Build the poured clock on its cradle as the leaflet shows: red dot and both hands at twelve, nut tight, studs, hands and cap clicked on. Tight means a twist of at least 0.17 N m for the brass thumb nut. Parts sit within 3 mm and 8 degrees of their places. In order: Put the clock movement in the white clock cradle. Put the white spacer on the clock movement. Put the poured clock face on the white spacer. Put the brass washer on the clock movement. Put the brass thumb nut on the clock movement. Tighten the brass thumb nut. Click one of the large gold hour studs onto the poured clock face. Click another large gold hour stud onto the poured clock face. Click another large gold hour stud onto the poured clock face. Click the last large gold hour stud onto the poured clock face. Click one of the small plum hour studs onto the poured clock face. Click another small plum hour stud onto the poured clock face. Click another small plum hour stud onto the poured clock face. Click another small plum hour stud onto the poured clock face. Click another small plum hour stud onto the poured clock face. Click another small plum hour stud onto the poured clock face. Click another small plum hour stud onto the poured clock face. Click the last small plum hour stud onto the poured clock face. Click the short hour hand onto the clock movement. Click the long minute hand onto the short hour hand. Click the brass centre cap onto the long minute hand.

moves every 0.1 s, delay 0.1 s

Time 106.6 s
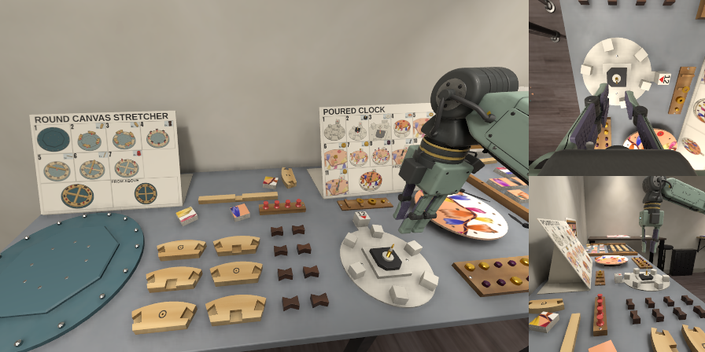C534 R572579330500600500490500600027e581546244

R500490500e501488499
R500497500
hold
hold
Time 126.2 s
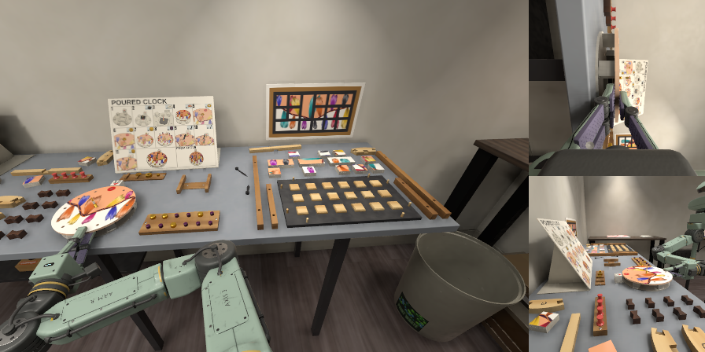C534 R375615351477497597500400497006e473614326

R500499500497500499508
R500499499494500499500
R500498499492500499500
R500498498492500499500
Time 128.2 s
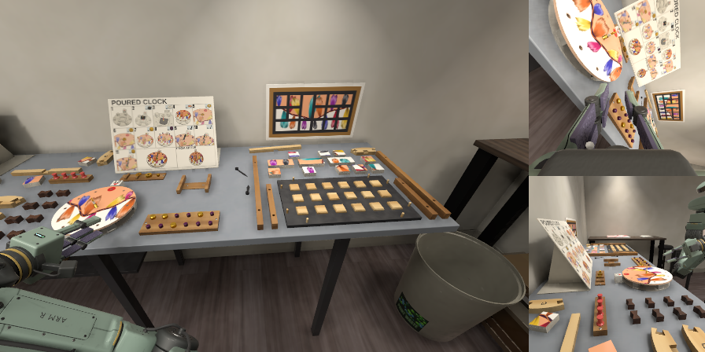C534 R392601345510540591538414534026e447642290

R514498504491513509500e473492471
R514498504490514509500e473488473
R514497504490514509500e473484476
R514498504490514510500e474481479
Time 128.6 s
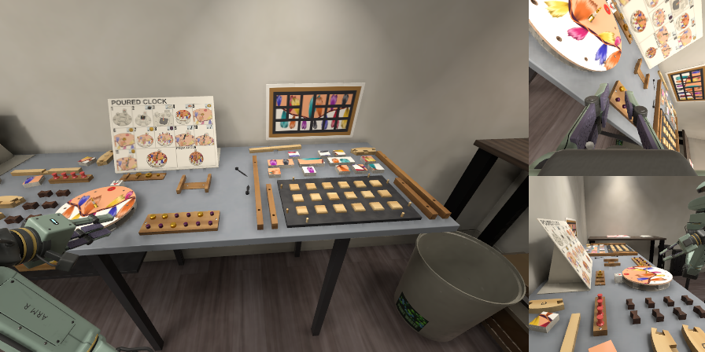C534 R399600347521556580558427537026e433637276

R514498504490513510500e476479481
R513497504491513509500e477476484
R514497504490513509500e478474486
R513497503490513509500e480472489
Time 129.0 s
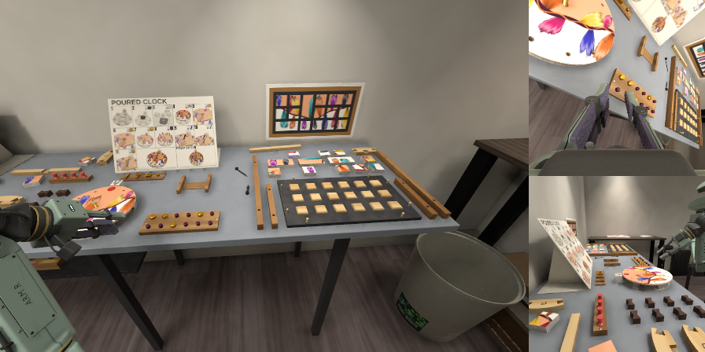C534 R404599349525570566574442533026e424628269

R514497504490513510500e481470491
R514497504490513510500e483469493
R514497504490513509500e485468496
R513497503490513509500e486466497
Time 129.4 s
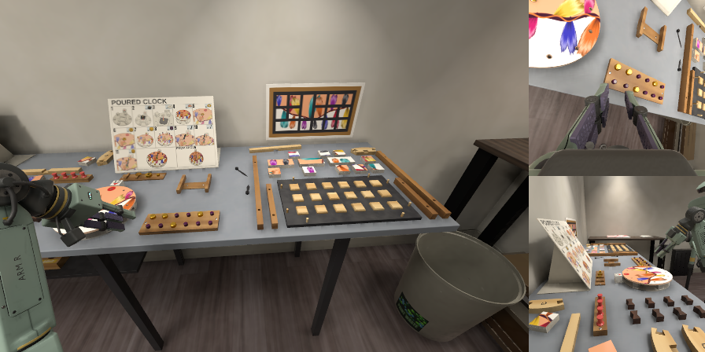C534 R410598351525583550587458526026e417615266

R513497503490513509500e488465499
R513497504490513509500e490465501
R514497504490513510500e492464504
R513497504490513510500e494464504
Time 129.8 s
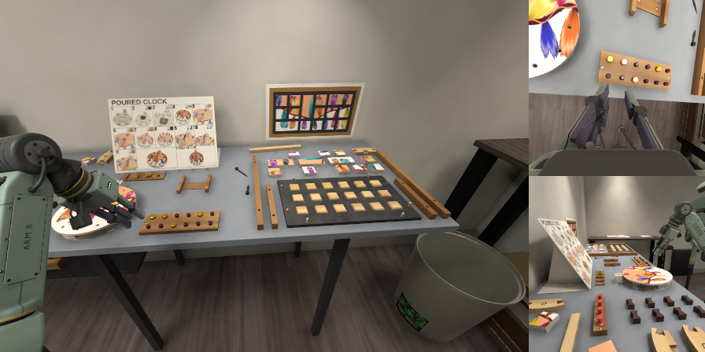C534 R415597352522591535595471516026e413604267

R513496504490513510500e496462506
R513496504490513509500e498462507
R514497504490513509500e500463509
R513497504490513509500e503465513
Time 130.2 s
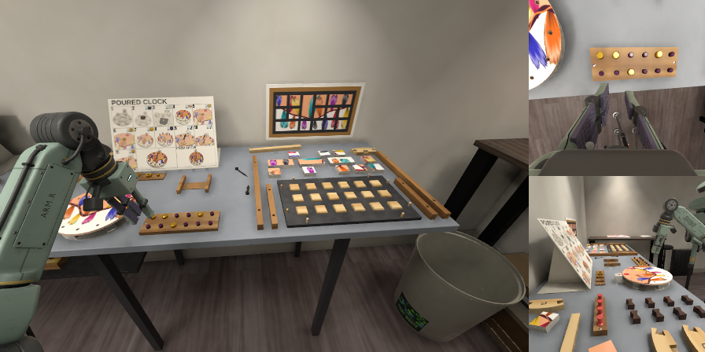C534 R422596354512598515599488498026e411584270

R513497504490512509500e505466514
R512496504491511509500e506468513
R508497502495508506500e504478507
R502499501498503502500
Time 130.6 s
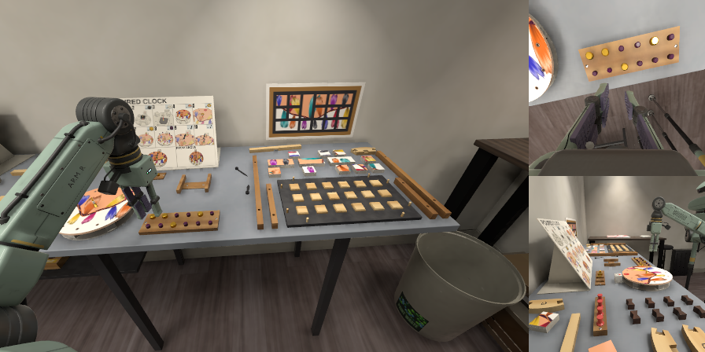C534 R427594355500600501598500483026e413572275

hold
R500500500
hold
B503504500
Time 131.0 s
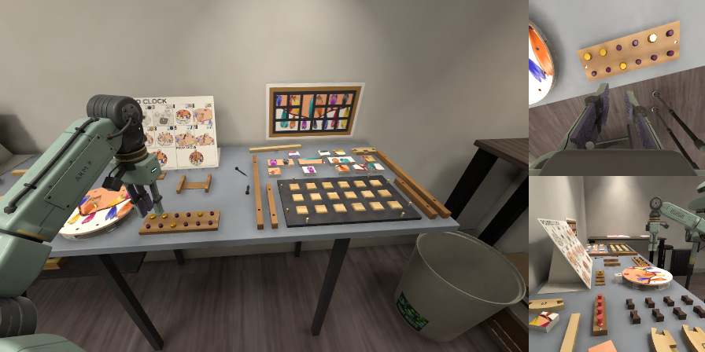C534 R427594355500600500598500481026e413572275

B508510500
B514517500
B520523501
B525529501
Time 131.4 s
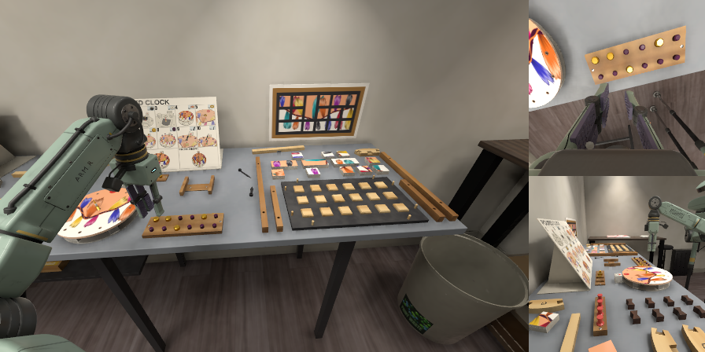C534 R427594355500600500598500482026e415572274

B529534501
B532538501
B534541501
B535542501
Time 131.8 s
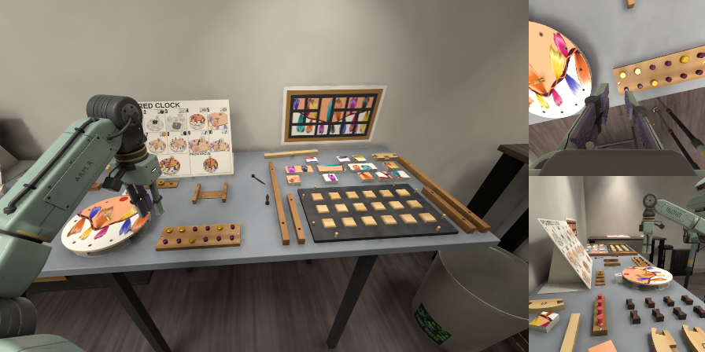C534 R427594355500600500598500482026e416572273

B535543501
B534541501
B533539501
B530535501
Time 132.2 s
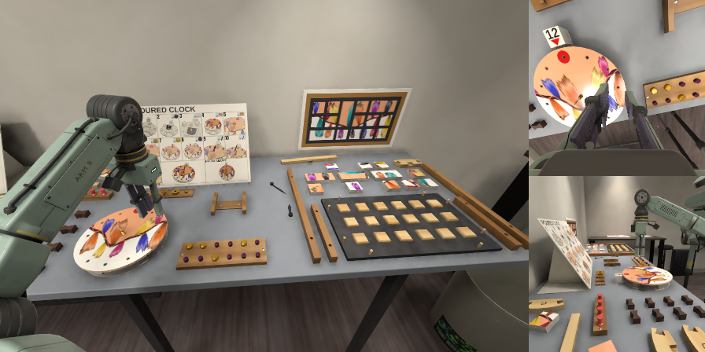C534 R427594355500600500598500482026e414572275

B526531500
B521525500
B516519500
B510512501
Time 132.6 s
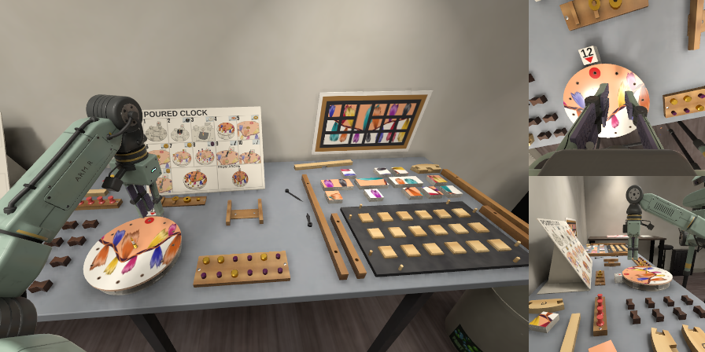C534 R427594355500600500598500482026e414572275

hold
hold
hold
hold
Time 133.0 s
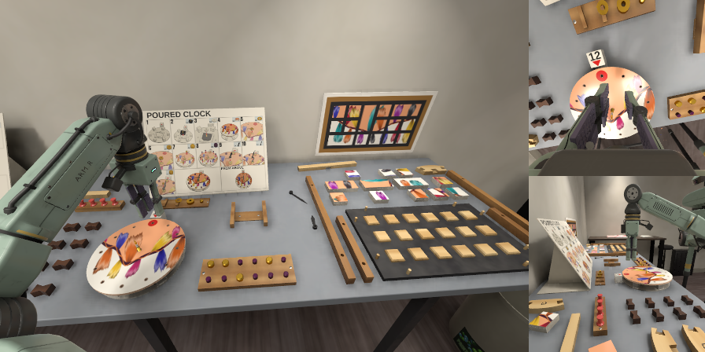C534 R427594355500600500598500481026e413572275

hold
hold
hold
R500503510500499500500e503492506
R500507522500497500500e506485510
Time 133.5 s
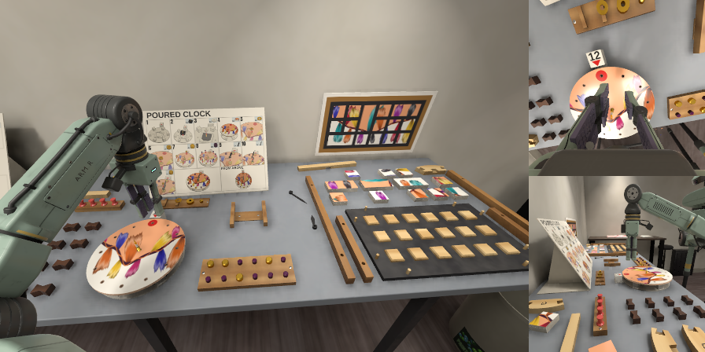C534 R427594356500600500598500482026e414571276

R500511534500496500500e511477518
R499513541500495500500e516472524
R499513545500494500500e521473529
R498513546501494501500e523485535
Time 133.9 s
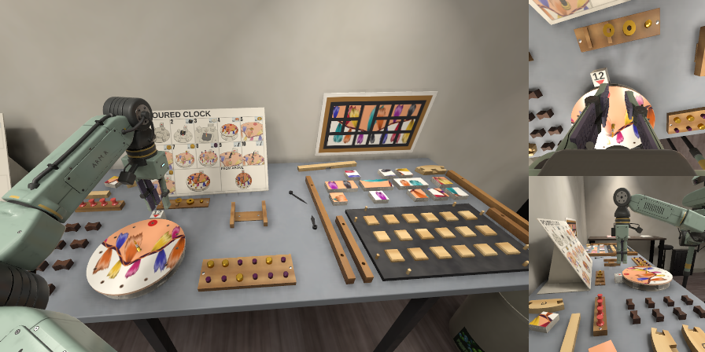C534 R427599370501600499599499488026e420561286

R499513546501494501500e524500538
R499513543501494501500e525505539
R500514532501496501500
R500513520501498501500
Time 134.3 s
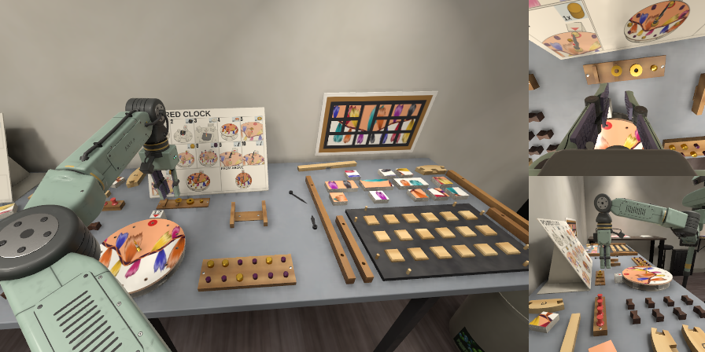C534 R426604388500600499600500496026e431561301

R499509509501499500500
R499504504
R500502501
hold
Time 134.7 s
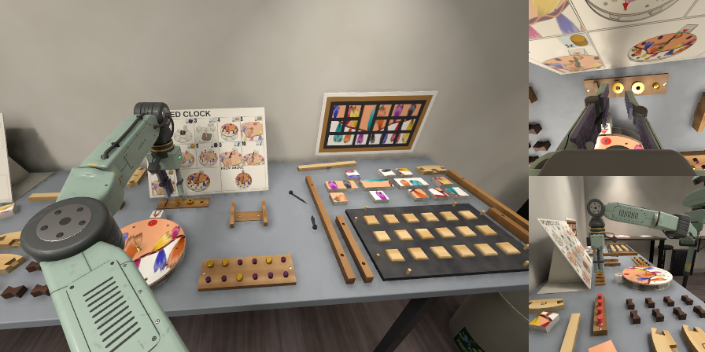C534 R426607392500600500600500498026e432563304

hold
hold
hold
R501508500
R501516501
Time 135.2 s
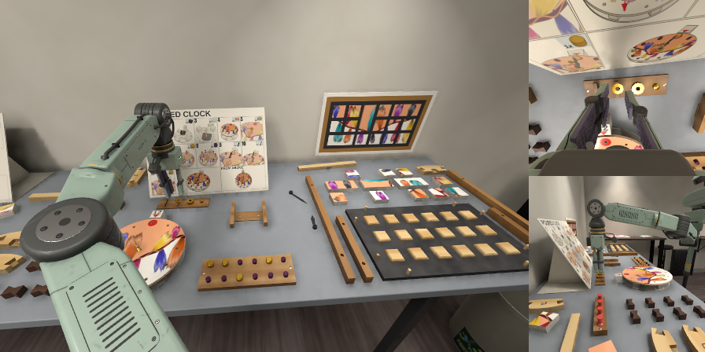C534 R426607392500600500600500498026e432563303

R501520501
R500515501
R500509500
hold
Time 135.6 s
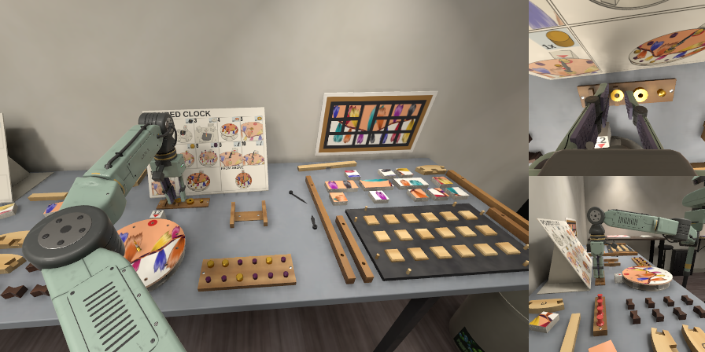C534 R427615392500600500600500498026e430567303

hold
R500500500500500500488
hold
hold
hold
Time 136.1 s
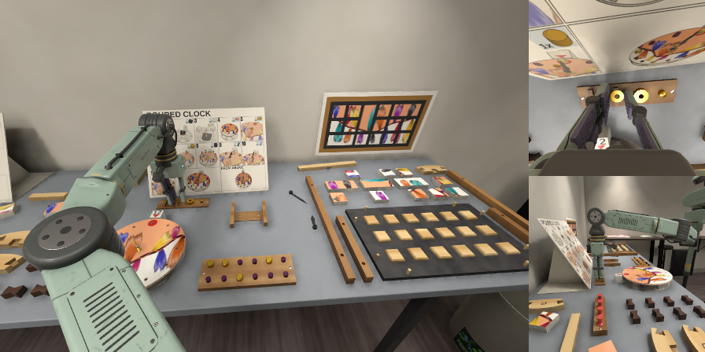C534 R427615392500600500600500498022e430567303

hold
hold
R500500500500500500493
hold
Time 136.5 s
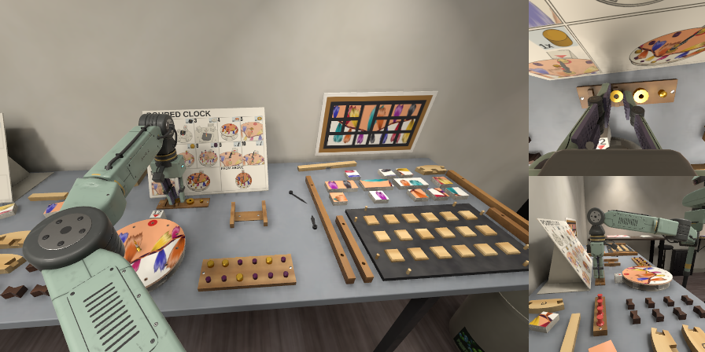C534 R427615392500600500600500498020e430567303

R500500500500500500504
hold
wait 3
R500486500
R500470499
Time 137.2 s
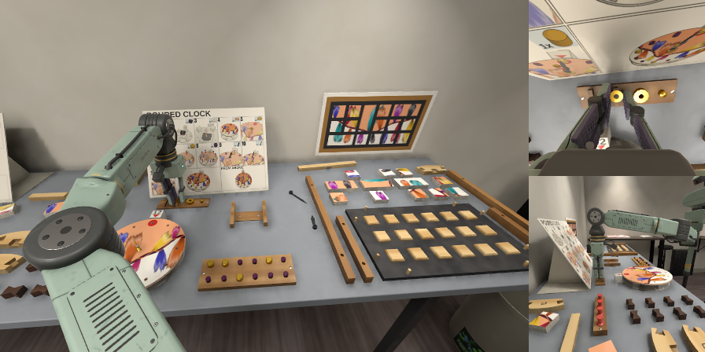C534 R427615392500600500600500498019e430567303

R500455496e507476500
R499452490e504474494
R497465472e487480475
R495485454e471490455
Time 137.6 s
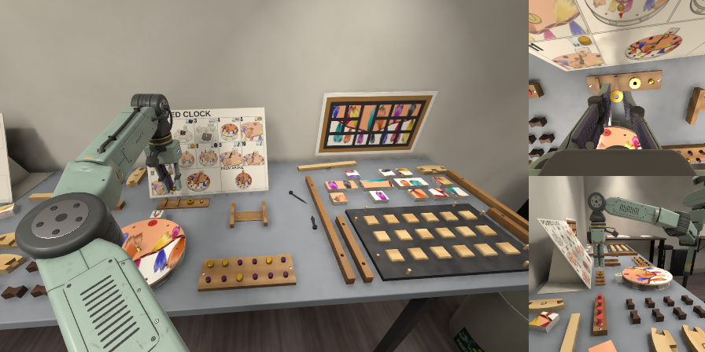C534 R427597389500600500600500498019e430557299

R493497443
R493500440
R494501441e474502442
R494501442e480500445
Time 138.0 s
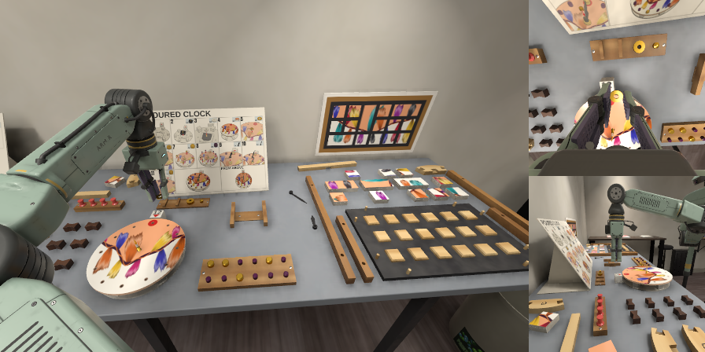C534 R424595366499600501600501498019e417556275

R494500442e485500445
R494501444e488504447
R496506458e493504460
R497510472e495507473
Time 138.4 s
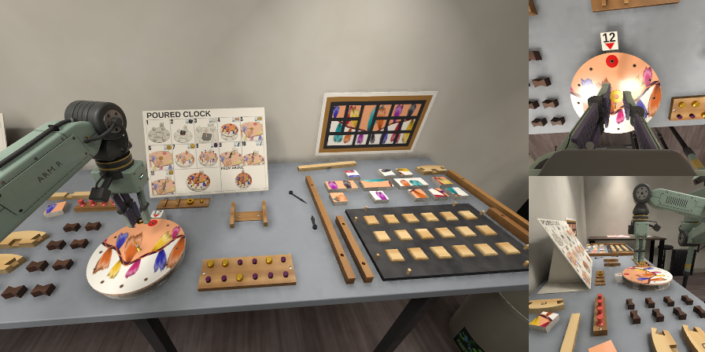C534 R421595343499600501600501498019e412557254

R499509487e497507488
R499505494e499502494
Re500500498
hold
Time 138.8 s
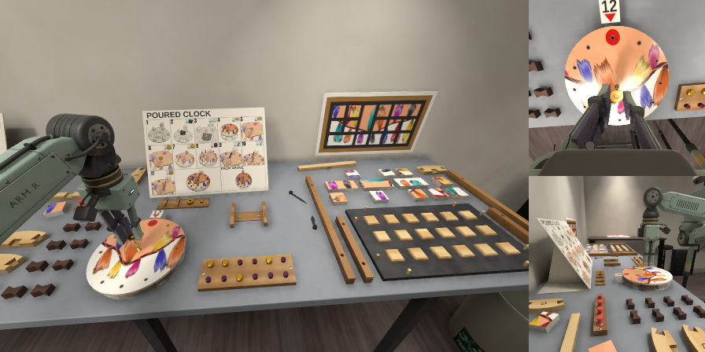C534 R421598338500600500600500498019e411558251

hold
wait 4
R501504500
R501509500
R501514500
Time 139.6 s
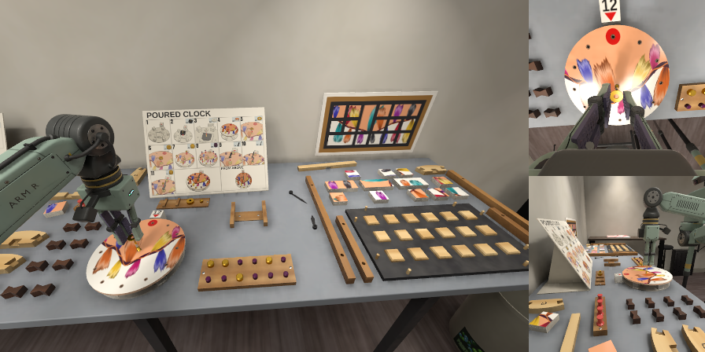C534 R421599338500600500600500498019e411560251

R500516500
R500518500
R500517500
R500513500
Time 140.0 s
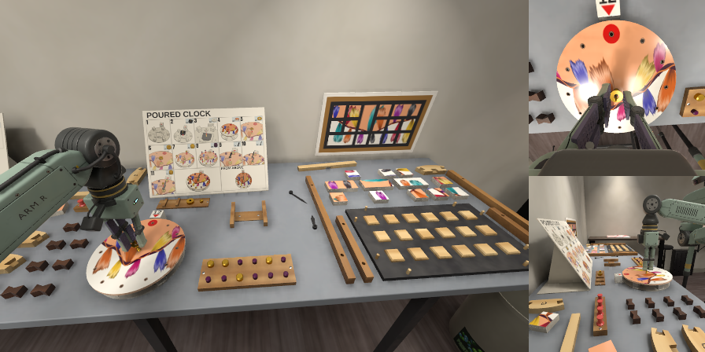C534 R421606338500600500600500498019e410563250

R500510500
Re500500498
hold
hold
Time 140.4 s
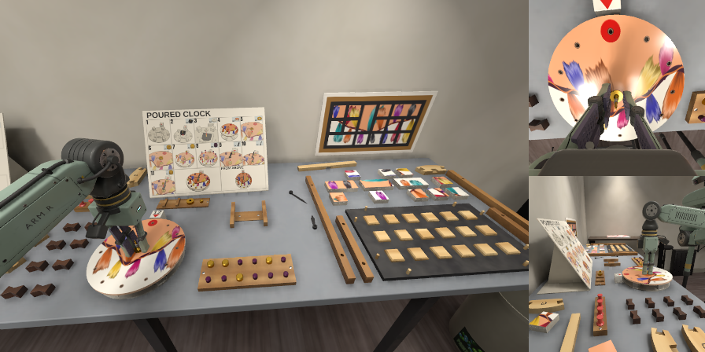C534 R421609338500600500600500498019e410564250

hold
R500501500500500500513
hold
hold
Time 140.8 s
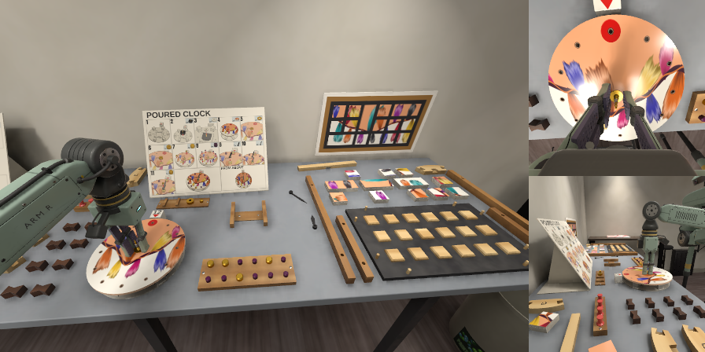C534 R421609338500600500600500498024e410564250

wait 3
R500501500
hold
hold
R500489500
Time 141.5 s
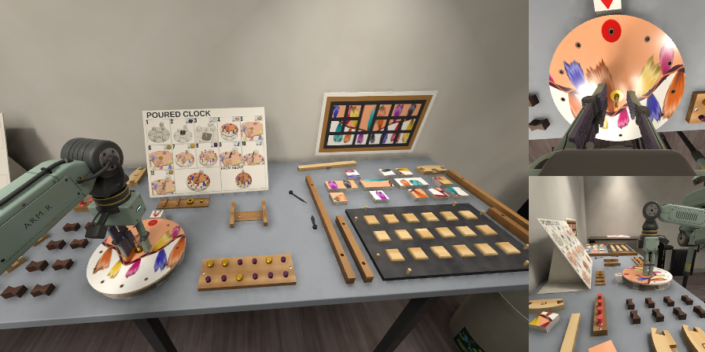C534 R421609338500600500600500498033e410564250

R501476501500501500500
R503468508500504500500
R504471516500508500500e505485518
R507482526500513500500e506488527
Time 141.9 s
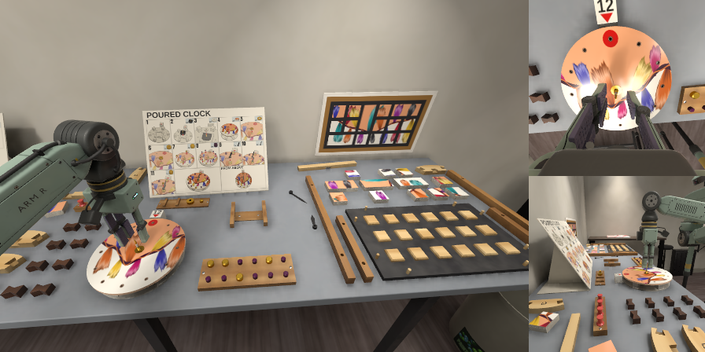C534 R422598341500600500600500492033e411559254

R509494532500516500500
R510501535500518500500
R510502536500518500500
R510501535500517501500e510499534
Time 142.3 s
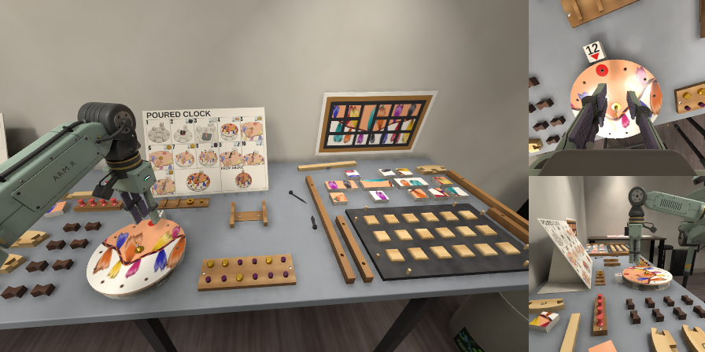C534 R426597355501600500595499468033e414559269

R511501535501518501500
R510501535501518500500
R510502535500518500500
R510502535500518501500
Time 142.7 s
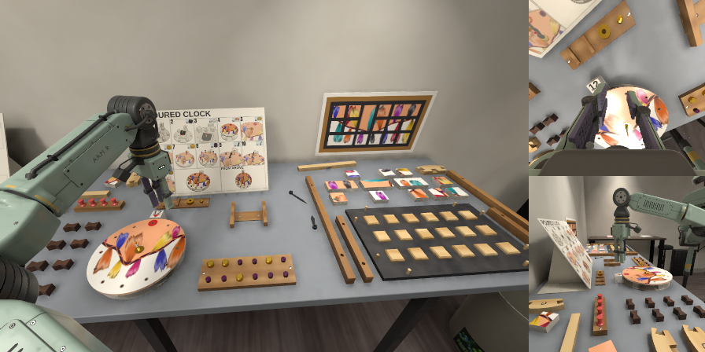C534 R430597370501600499583499445033e420560284

R510502535501518501500e518498533
R510501536501518500500
R510502535501518500500
R510508533501517500500
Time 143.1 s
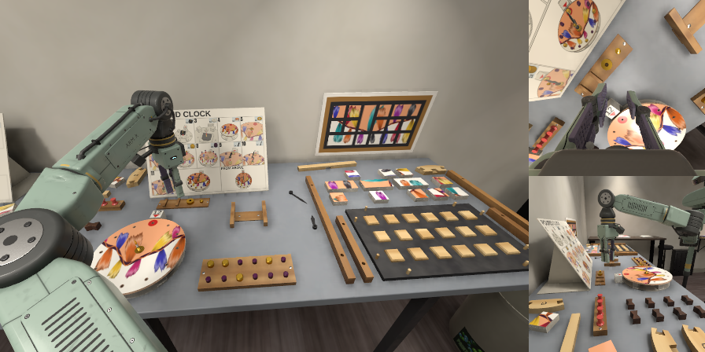C534 R435598384501600499566499425033e428560298

R508514529501514501500
R505520518501509501500
R501522507
R499516500e495506496
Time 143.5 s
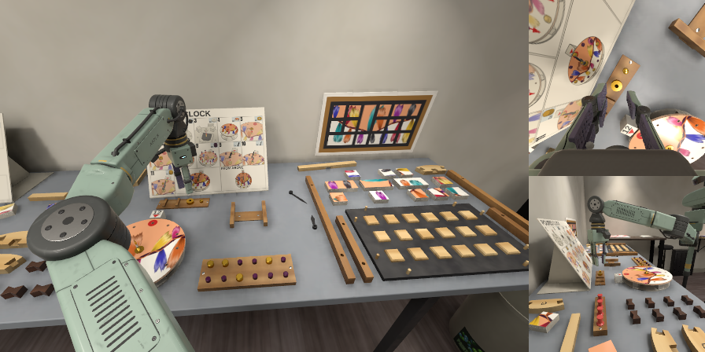C534 R437604392500600499555499417033e433563305

R499507499e497500497
hold
hold
hold
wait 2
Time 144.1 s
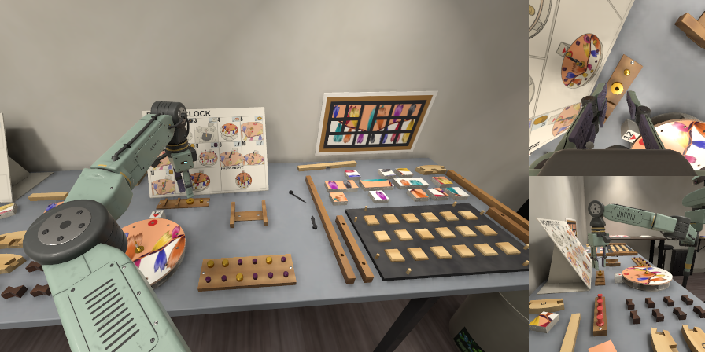C534 R437607392500600500555500417033e432564304

R500508500
R500516500
R500519500
R500516500
R500513500
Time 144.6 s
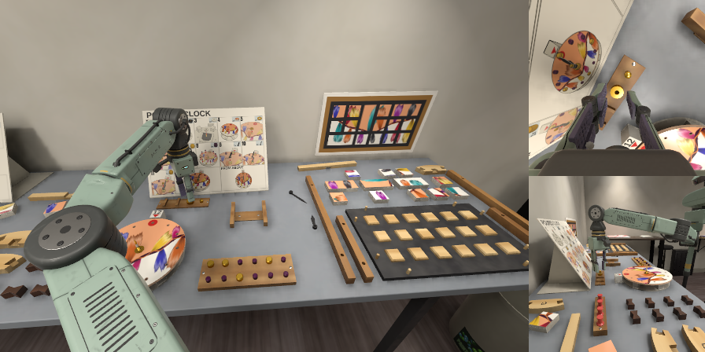C534 R437612392500600500555500417033e430568303

R500511500
R500506500
R500502500
hold
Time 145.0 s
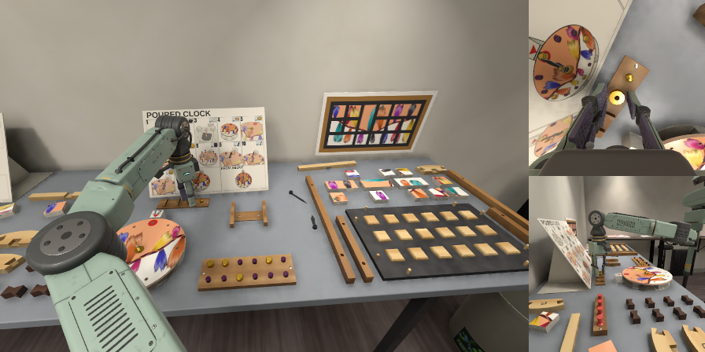C534 R437616392500600500555500417033e430569303

R500500500500500500467
hold
hold
hold
